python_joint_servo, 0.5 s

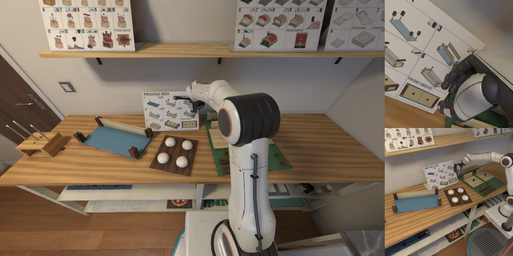R joints -14 24 91 -33 34 26, 757 149 1052, 4 -1 -100, 100 -7 4, 26, tips 22 43 177, 33 90 178, 9 90 178, -14 58 93, -31 56 84. Torso joints 544. Base. Head 0 44. Camera 24 157 1615, 72 0 -70, 0 -100 0
arm.servo_j([-0.244, 0.412, 1.587, -0.568, 0.596, 0.459])
arm.gripper.move(0.026)
arm.move_thumb(0.022, 0.043, 0.177)
arm.move_index(0.033, 0.090, 0.178)
arm.move_middle(0.009, 0.090, 0.178)
arm.move_ring(-0.014, 0.058, 0.093)
arm.move_little(-0.031, 0.056, 0.084)
torso.move(0.544)
base.move(0.000, 0.000, 0.000)
head.move(0.001, 0.767)

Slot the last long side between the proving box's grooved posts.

arm.servo_j([0.043, 0.538, 1.399, -0.085, 0.611, -0.264])
arm.move_ring(-0.014, 0.057, 0.093)
arm.move_little(-0.030, 0.056, 0.084)
